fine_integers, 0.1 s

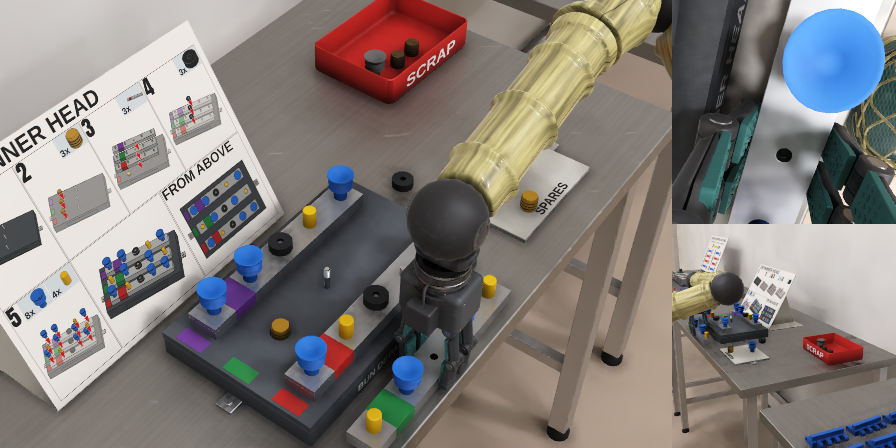R 530 -132 873, 0 0 -100, -97 25 0, 44. Base. Camera 343 642 1871, 27 -66 -70, -93 -38 0
52958,-13196,87333,19251,-24802,23,4363,0,0,0

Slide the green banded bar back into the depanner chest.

52964,-13143,90934,19259,-24812,41,3055,2,9,-1
